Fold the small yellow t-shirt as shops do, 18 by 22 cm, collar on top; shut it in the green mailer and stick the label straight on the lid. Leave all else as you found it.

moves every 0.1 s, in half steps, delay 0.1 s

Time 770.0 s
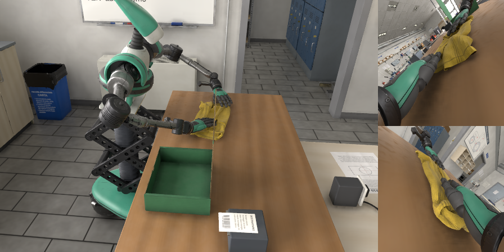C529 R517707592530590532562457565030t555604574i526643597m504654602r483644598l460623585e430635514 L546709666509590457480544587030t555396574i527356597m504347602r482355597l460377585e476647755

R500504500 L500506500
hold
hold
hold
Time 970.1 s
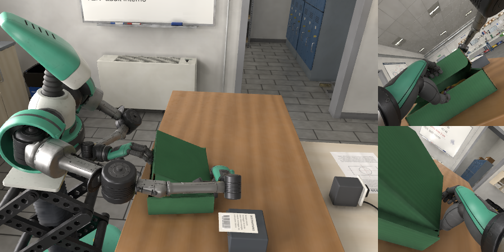C529 R524686469487592536501463593064t515507625i521586625m504586625r488587622l472589609e452640418 L458672475579559482442581509062t514492624i521415625m504415626r488415621l472412609e430675568

hold
hold
hold
L504504501r500498501
L504508501
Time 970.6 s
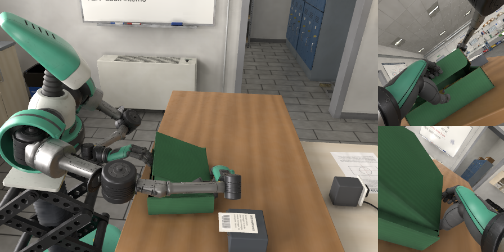C529 R524685469487592536501463593064t515507625i521586625m504586625r488587622l472589609e452640418 L458674475579559482442581509062t514492624i521415625m504415625r488415621l472412609e430676568

Rt504502500 L502514499
L502518499
L500524500501502502500
L501526502r499498501
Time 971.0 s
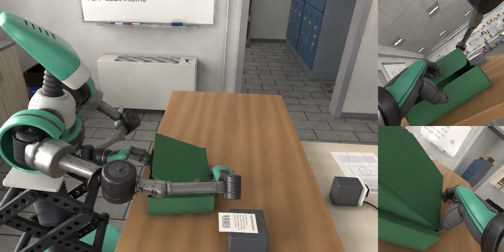C529 R524686469487592536501463593064t515507625i521586625m504586625r488587622l472589609e452640418 L458676475579559482442581509062t514492624i521415625m504414626r488415622l472412609e429677569

L501526502501504502500e500498511
Rt504501499 L501526502e500496511
L503524501500504500500e497498510
L503520501r500497500e497500510
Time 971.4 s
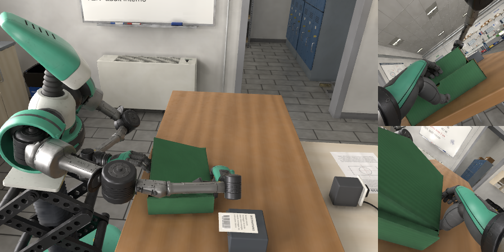C529 R524686469487592536501463593064t515507624i521586625m504586625r488587622l472589609e452640418 L457682475578560480441580511062t514492624i521415625m504414626r487415622l472412609e428677570

L503516501
L504512501499502503500
Rt504502501
L504502501r500497500
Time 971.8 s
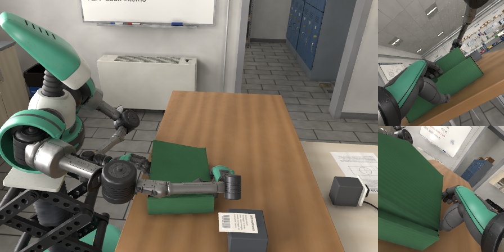C529 R524686469487592537501463593064t515507624i521586625m504586625r488587622l472589609e452640418 L456685475578560479441580511062t514492624i521415625m504414626r488415622l472412609e428677571

hold
Lr499496500
hold
L501500502500504500500
L494500502500508500500
L492498503500508500500
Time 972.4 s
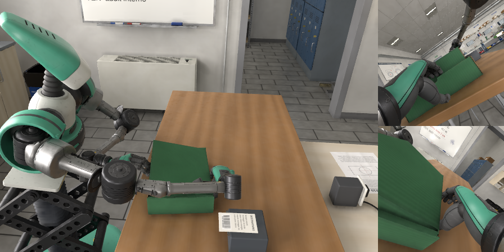C529 R524686468487592536501463593064t515507624i521587625m504586625r488587622l472589609e452640418 L456685475577560478441580512062t514492624i521415625m504414626r487414621l472412609e427677572

L492498503500508500500r500497500
Rt503501500 L492500503500508500500
L492500501500508500500
L496498499500506500500r501499500
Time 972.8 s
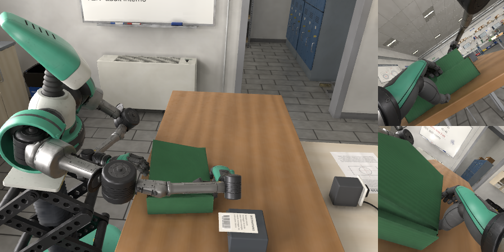C529 R524686469487592536501463593064t517508624i522586626m504586625r488587622l472589609e452640418 L453685476576560474442580515062t514492624i521415625m504414626r487412621l472412609e427676575

L498498501
Rt500501501i499500500 Lr501501500
Lr500502500
Rt499500500
L499496503500502500500
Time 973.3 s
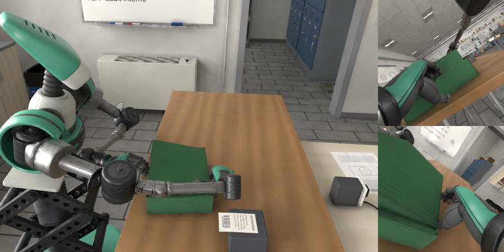C529 R524686469487592536501463593063t517508625i521587626m504586625r488587622l472589609e452640417 L453685476575560472443580516062t514492624i521415625m504414626r488413621l472412609e427676576

L498490505500506500500r500501500
Rt499499500 L494484508499508498500
L493480511499510498500
L496476512499514498500e509472533
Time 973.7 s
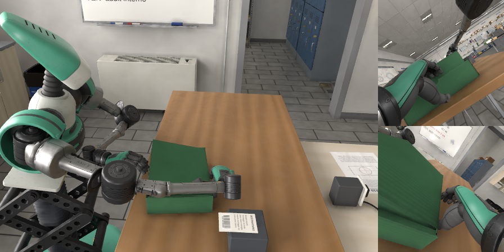C529 R524686469487592536501463593064t516508625i521587626m504586625r488587622l472589609e452640417 L452683477575559469444581518062t514492624i521415625m504414626r488414621l472412609e427674578

Rt499500500 L498472513499516498500e509464537
L502466512500514500500
L505462513500512500500
L508462512501510502500
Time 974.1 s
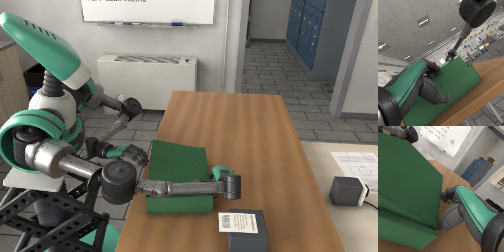C529 R524686469487592536501463593064t515507625i521587626m504586625r488587622l472589609e452640417 L452676479571559462446581524062t514492624i521415625m504414626r488414621l472412609e429668586

L512464511501510502500
L518474509501508502500
L524486509501504504500e505470520
L530492508504500505500
